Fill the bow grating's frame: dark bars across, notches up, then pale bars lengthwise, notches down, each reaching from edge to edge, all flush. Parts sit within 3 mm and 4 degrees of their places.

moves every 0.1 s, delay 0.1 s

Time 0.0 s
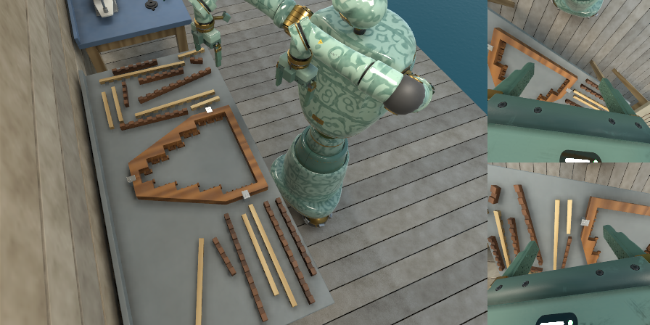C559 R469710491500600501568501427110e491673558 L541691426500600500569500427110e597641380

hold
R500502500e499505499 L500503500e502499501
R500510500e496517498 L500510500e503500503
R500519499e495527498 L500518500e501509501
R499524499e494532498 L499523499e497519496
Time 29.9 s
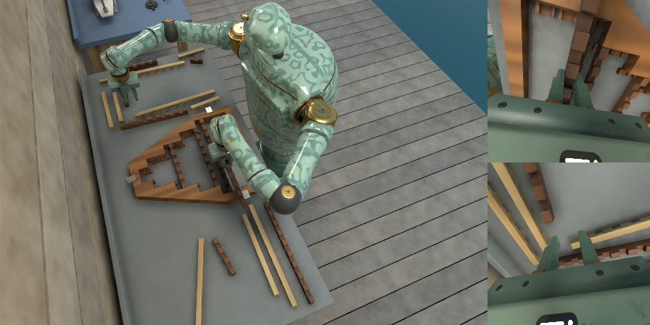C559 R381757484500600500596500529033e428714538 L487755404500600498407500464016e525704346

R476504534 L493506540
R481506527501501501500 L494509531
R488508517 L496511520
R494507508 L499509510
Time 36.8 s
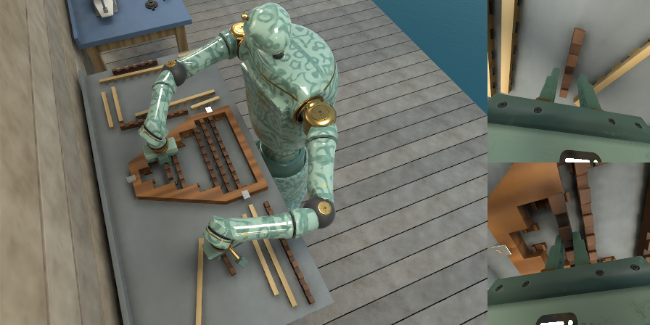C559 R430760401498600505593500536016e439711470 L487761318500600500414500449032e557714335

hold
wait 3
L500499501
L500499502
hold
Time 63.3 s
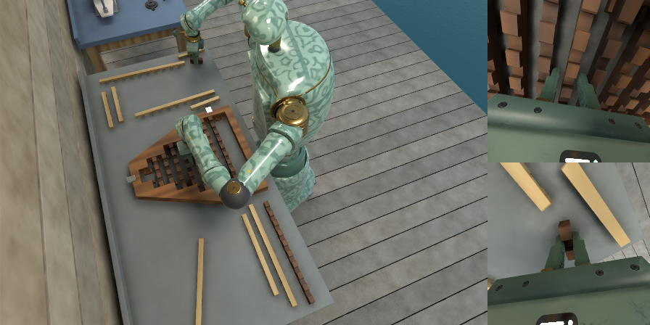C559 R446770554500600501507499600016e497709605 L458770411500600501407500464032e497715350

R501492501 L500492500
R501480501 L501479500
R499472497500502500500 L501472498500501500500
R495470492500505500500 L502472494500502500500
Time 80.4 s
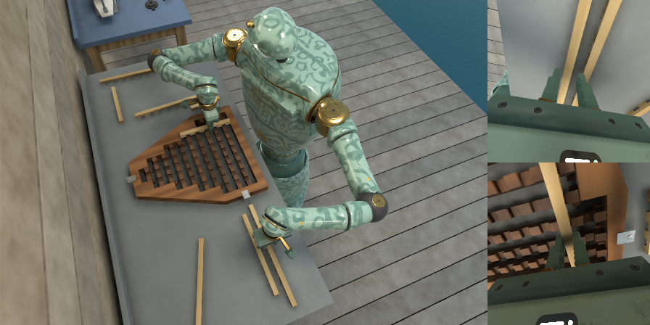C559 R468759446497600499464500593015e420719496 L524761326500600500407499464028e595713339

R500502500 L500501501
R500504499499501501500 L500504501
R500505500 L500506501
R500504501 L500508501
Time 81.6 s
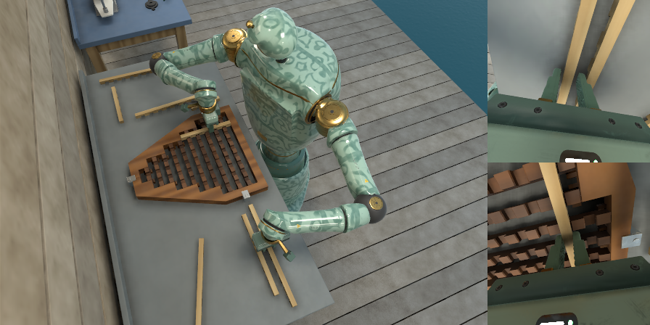C559 R469764445500600500464500593015e421725497 L524770326500600500407499463028e596717340

R500507501
R500507501
R500504500
hold
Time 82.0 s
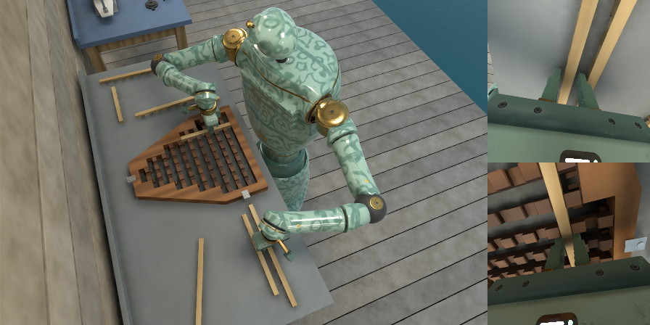C559 R469766446500600500464500593015e421727498 L524770326499600499407499463028e596717340

hold
hold
R500502500500500500517 L500500500500500500472
hold
hold
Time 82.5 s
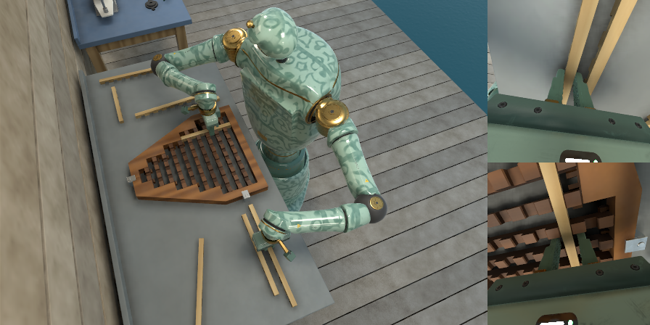C559 R469767446500600500464500593032e421727498 L524770326499600500407499463015e596717340

hold
R501497500 L500497500
R500486501 L500486500
R499476501 L500474501
R494477503500503500500 L496469506500498500500
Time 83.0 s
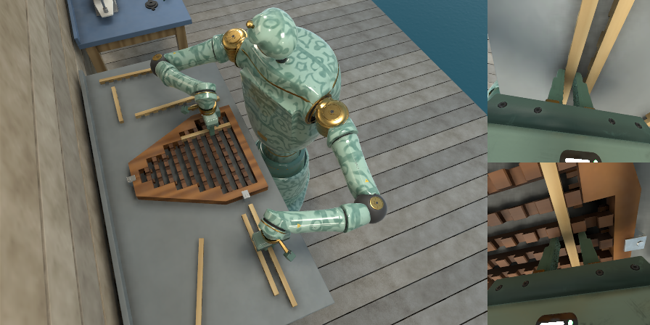C559 R468763446500600500464500593032e420722497 L524766326499600500407499463016e595715340

R486483506500507500500 L490471512500494500500
R473491509500512500500 L482479519500488500500
R464497512500516500500 L476487526500484500500
R460500514500517500500e502502539 L473493529500483500500
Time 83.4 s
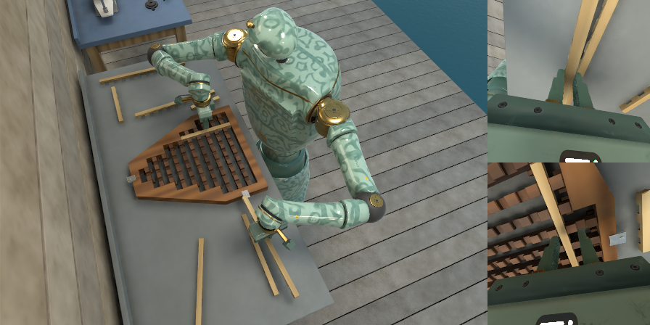C559 R460757448500600499478500597032e419717509 L518755333499600499413499450016e589711338

R459500513500517500500 L473497530501483500500
R460500513500518500500 L474500529501482500500
R461500514501518501500 L474500529500482500500
R461500514501518501500 L473499529500483500500
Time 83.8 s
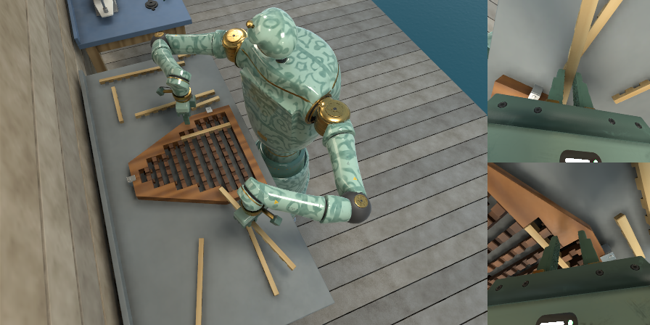C559 R442757455500600500505500600032e421717524 L506755346500600500430500429016e576708337

R460499513500518501500 L473499529501482501500
R459499513500517500500 L473499529501482501500
R460500513500517500500 L474499530500482501500
R460500513500518501500 L473499530500482500500
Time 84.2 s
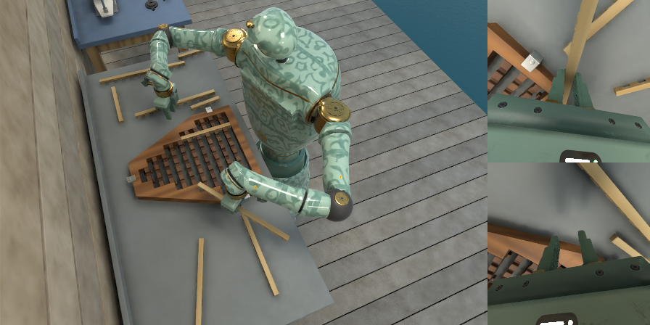C559 R423757461500600500531499595032e423715532 L494754359499600500452500412016e562705338

R460499514500518501500 L474499529500483500500
R460499513500518501500 L474499529500483501500
R460500513500518501500 L474500529501483501500
R460500513500517501500 L473499529501482501500
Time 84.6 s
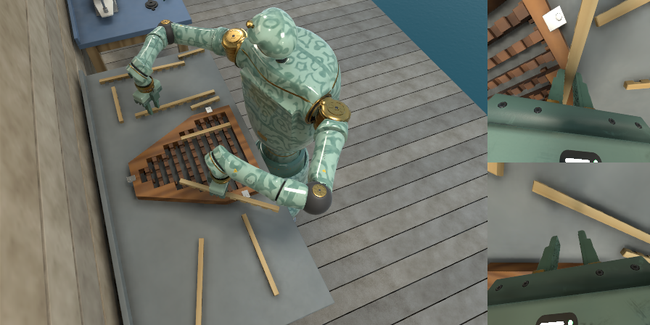C559 R405757467500600500557500582032e424715536 L482754372499600500477500403016e547701343

R460500513500517500500 L473499529500482501500
R460499513500518500500 L474499529500483501500e467496518
R460499513500518501500 L474499529500483500500
R460500513500518501500 L474500529500482500500
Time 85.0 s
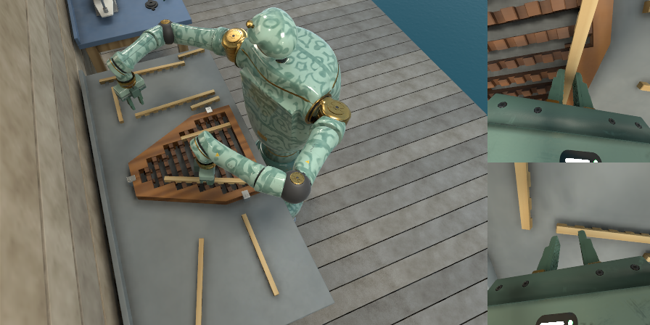C559 R387757473501600501577499564032e424714534 L470755385499600500505500400016e532698351

R461500512500517501500 L474501529500483501500
R464502511500515501500 L477503527500485501500
R469505509500513501500 L481507522500487501500
R478507506500510501500 L486510515500490501500
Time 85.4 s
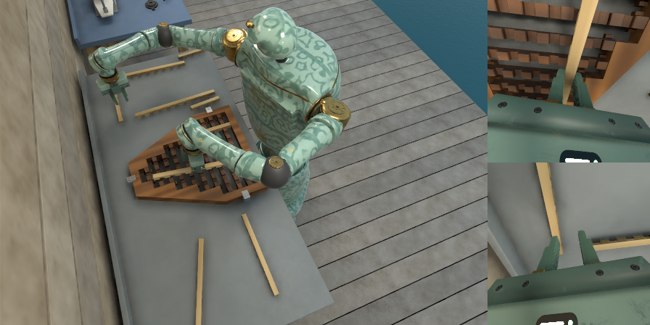C559 R371758479501600500590499543032e422715528 L459756397499600499529500404016e521696361

R488507503501506501500 L492510509500494501500
R495504501 L497506504
R499501500
hold
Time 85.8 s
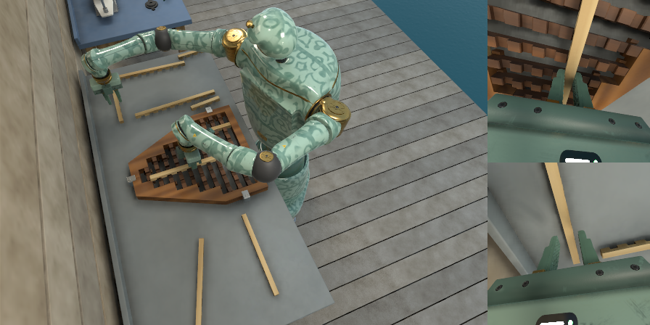C559 R366761481501600501593499536032e421716525 L456760400498600499537500407016e519697363

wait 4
L501499500
hold
hold
R501501500 L501503500
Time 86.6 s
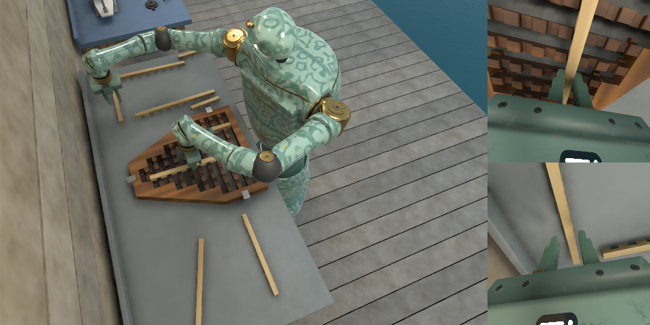C559 R366761481500600501593499536032e421716526 L456759400498600499537500407016e519697363

R501503500 L501506499
R501506500 L501506500
R501508500 L501504500500500501500
R500509500 L503502501
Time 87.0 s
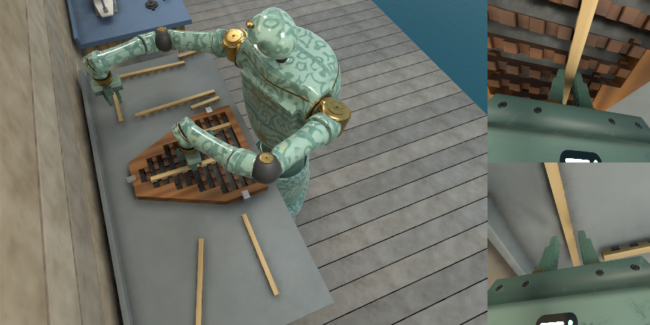C559 R366764480500600501593499536032e421717526 L456762400497600499537500407016e519699362

R500509500 L504501501
R501509500 L503502501500500499500
R501508500 L501503501501500498500
R501507501 L501504501
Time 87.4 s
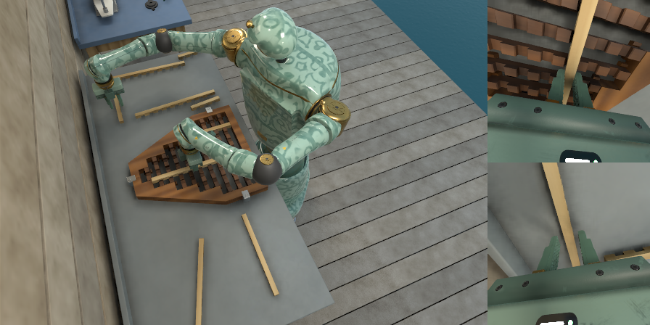C559 R366768480500600501593499536032e422719526 L457763400498600500537500407016e519699362

R501506500 L500504501500500499500
R501503500 L500506500
L500507500
L501507500
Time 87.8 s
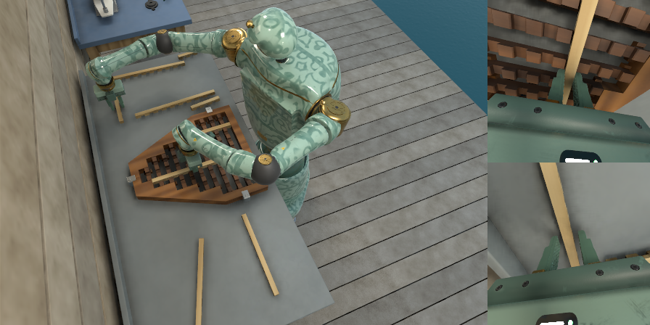C559 R366770481500600501593499536032e422719526 L456766400499600500537500407016e518701363

L501506500
L501503500
L501503500
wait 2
R500500500500500500468 L500503500500500500517
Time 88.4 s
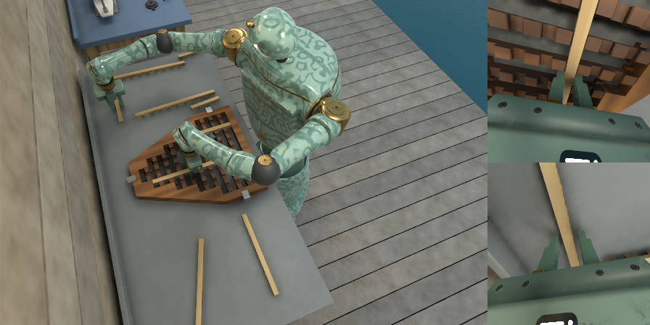C559 R366770481500600501593499536032e422719526 L456767400499600500537500407016e518702363

hold
R500499500
L501499500
R501492500 L501492500
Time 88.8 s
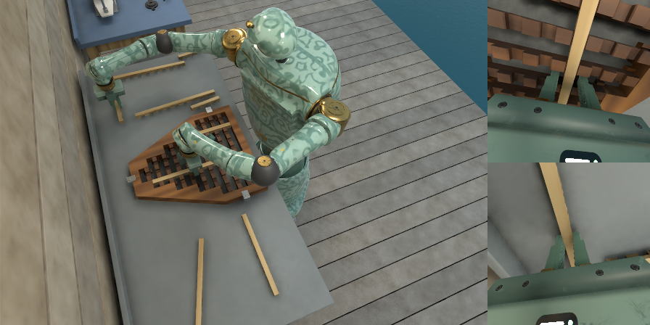C559 R366770481500600501593499536015e422719526 L456768400499600500537500407033e518703363

R501479500 L501479500
R504470498500499500500 L503474498500499500500
R512469494500496500500 L506479494500496500500
R522475486500492500500 L510488488500492500500
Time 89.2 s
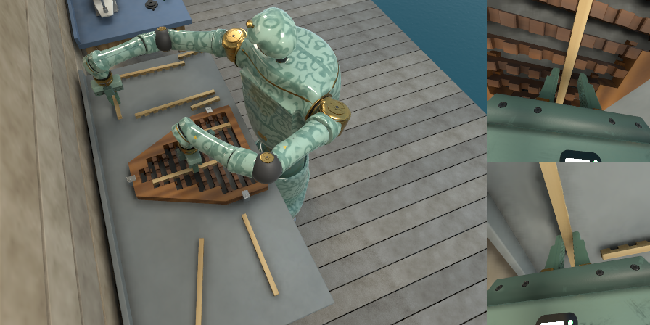C559 R368759479500600501592500538015e421715526 L457759399499600500539500408033e520696362

R533484477500488500500 L516495481500488500500
R541491472500485499500 L519498476500486500500
R544496471501485499500 L520499474500485500500
R543499471501485499500 L520500475500485499500
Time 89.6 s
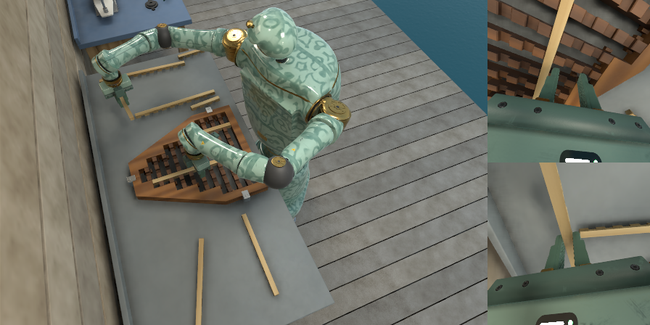C559 R384754468499600502583500556015e421714527 L465758389499600500557500418033e529693354

R543500471500484499500 L520500476500485499500
R543500470500484500500 L520500475500485500500e524498485
R543500470500485500500 L520499475500485500500e524499486
R543499470500485499500 L521499475500485500500e525499487
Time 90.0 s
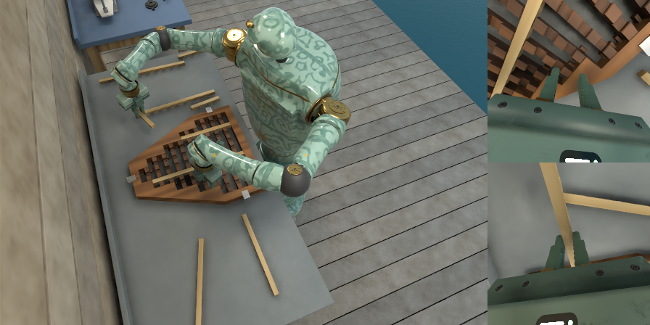C559 R402754454498600502567500574015e420714522 L474758378499600500575501433033e539692348

R543500471500485499500 L520500475500485500500
R543500472500485500500 L520500476500485500500
R542500472500484500500 L520499476500485499500
R542499471500485500500 L520499476500485499500
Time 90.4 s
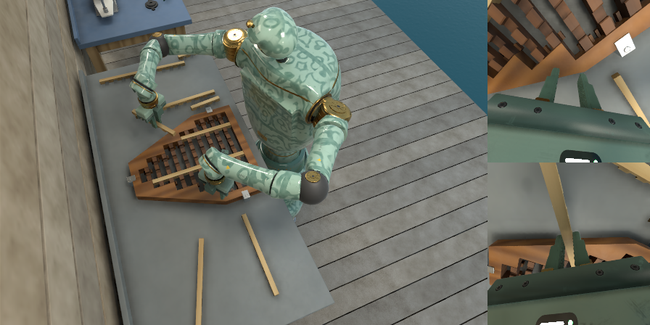C559 R421754441498600502548499588015e419714511 L482758367499600500588501453033e551691343

R542499471500485500500e500503465 L520500475500485500500
R542499472500485499500 L520500475499485500500
R542500471499485499500 L520499475499485500500
R542500471499485500500 L520499476500486500500
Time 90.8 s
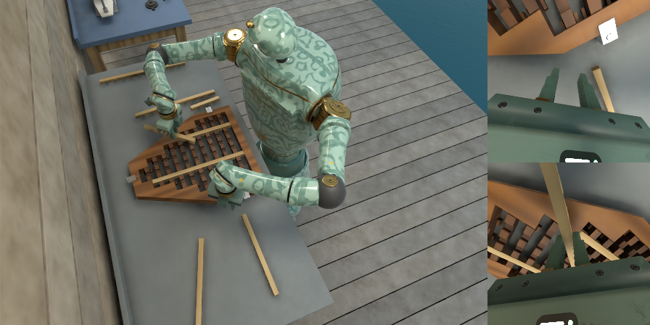C559 R439754428498600501526499596015e419715495 L491758355499600499597501474033e562691340

R542499471500485500500 L520500476500485499500
R541499472500485500500e512502458 L520500475500485499500
R541499472499485500500e515505459 L520499475500485500500
R542499472499485500500e519503458 L519499476500485500500
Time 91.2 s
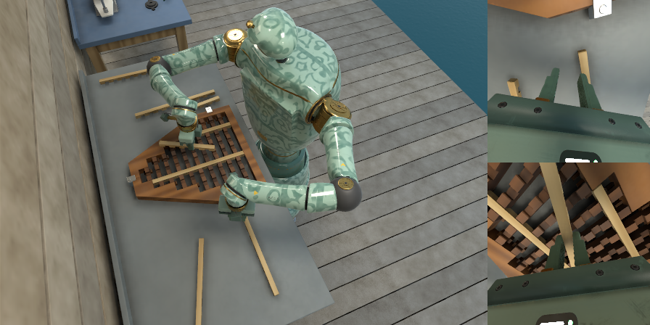C559 R458754415497600501503499600015e425715476 L500758344500600500600500497033e572692338

R542499471500485500500e522502459 L520499476500485500500
R541500471499484500500e525503460 L520500476500485500500
R541501471499485500500e527505462 L519500476499485500500
R539503473499486500500e529507465 L519502477499486500500
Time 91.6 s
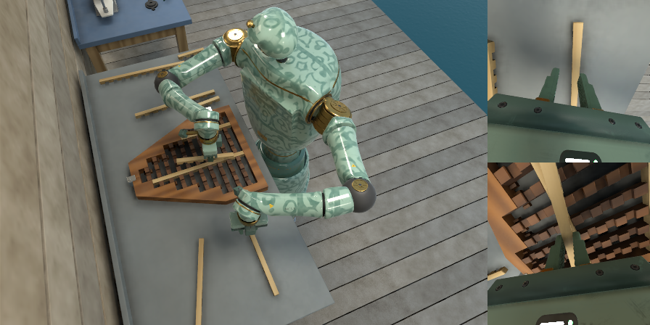C559 R476754402497600500480499598015e436716458 L508758333500600500598501521033e580692338

R535506476499487500500e528509471 L517504479500488500500
R527509481499490500500e523512479 L513506484500491500500
R517512488499494500500e516514488 L508507490500494500500
R508509494499497500500 L504506495500496500500
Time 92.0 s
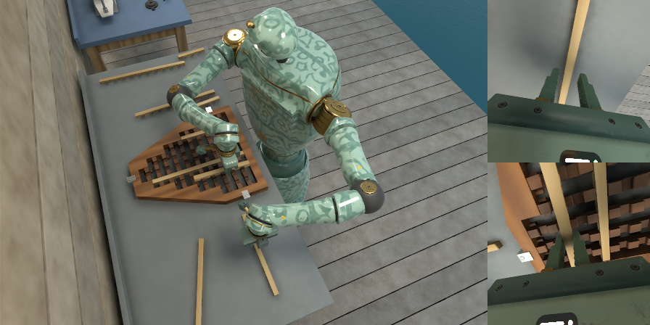C559 R488758393497600500465499594015e446721448 L514761325499600500594501535033e585695338

hold
hold
R500500501
hold
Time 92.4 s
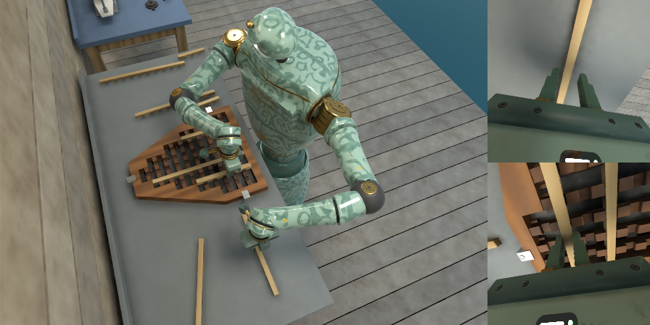C559 R489759392497600499464500593015e447722447 L515761325499600500593501536033e585695338

hold
hold
L500499502
hold
hold
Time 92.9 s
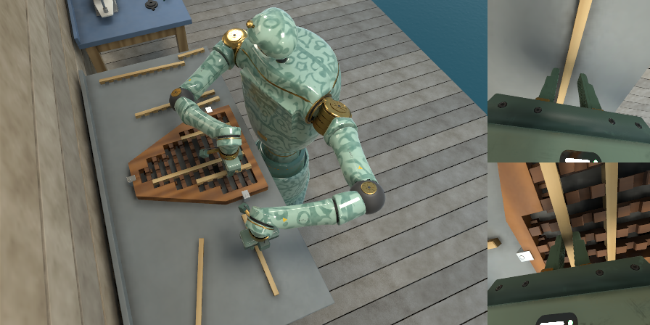C559 R489759393497600499464500593015e447722447 L514761325499600500593501536033e585695338

L500500500
hold
R500500500
R500502500 L500501501
R500505500499500501500 L500503501
R500505500 L500506501
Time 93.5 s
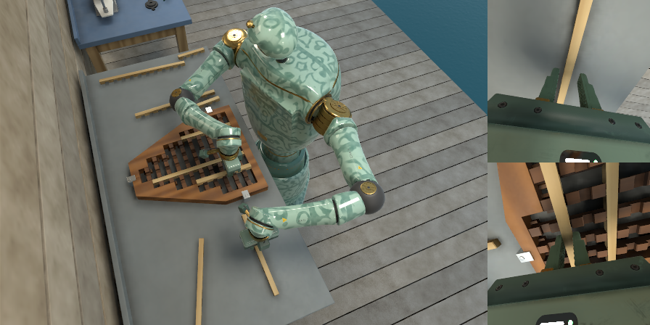C559 R489761392496600499464500593015e447723448 L514762325499600500593501536033e585695338

R500504501500500501500 L500508501
R502503501 L500509500
R503501501 L500509500
R502501501500500499500 L501509501
